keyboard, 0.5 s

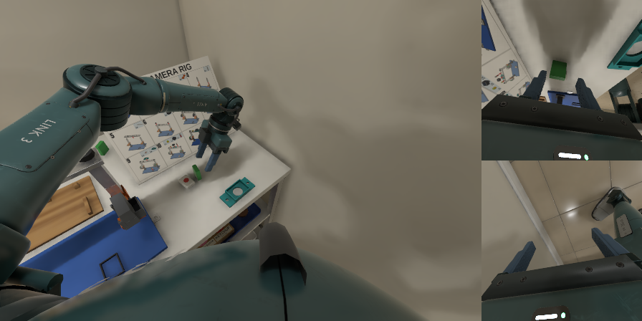R 367 899 -24, 1 100 0, -84 1 -54, 110. L -118 477 419, -42 87 -27, 53 -1 -85, 58. Base. Head 9 49. Camera 1328, 0 75 66, 100 0 0

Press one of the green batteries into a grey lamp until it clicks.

L> a19 f24 s5 e1 j1
